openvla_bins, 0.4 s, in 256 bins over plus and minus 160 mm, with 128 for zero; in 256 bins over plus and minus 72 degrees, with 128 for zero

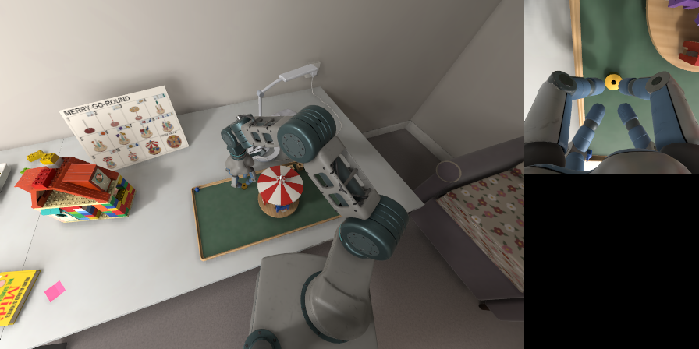R -86 20 864, 0 58 81, -39 75 -53, 33, tips 0 -26 158, 26 0 158, 0 26 157, -26 0 157. Base. Head 8 55. Camera 1527, 0 -57 -82

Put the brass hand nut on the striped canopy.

131 138 138 128 127 127 52 128 128 128 128 128 128 128 128 128 128 128 128 128 128 128 128 128
